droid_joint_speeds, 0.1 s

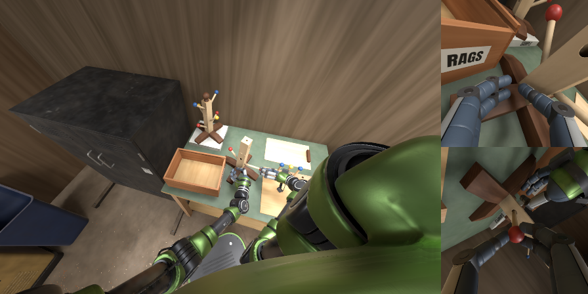R joints 65 -19 112 47 -67 -140, 385 -398 129, 79 51 -33, -28 78 55, 12, tips 0 -15 144, 12 15 146, -12 14 146. L joints -67 16 54 -124 -32 -103, 467 -272 62, 91 -10 -40, 10 -89 45, 10, tips 0 14 145, 12 -13 147, -12 -13 147. Torso joints 665. Camera 98 -27 882, 56 -22 -80, -36 -93 0

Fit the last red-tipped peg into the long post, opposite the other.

[-0.12, -0.01, 0.09, -0.16, 0.04, 0.17, 1.00, 0.000, 0.000, 0.000, 0.000, 0.000, 0.000, 0.000, 0.000, 0.000, 0.00, 0.00, 0.00, 0.00, 0.00, 0.00, 0.87, 0.000, 0.000, 0.000, 0.000, 0.000, 0.000, 0.000, 0.000, 0.000, 0.000]
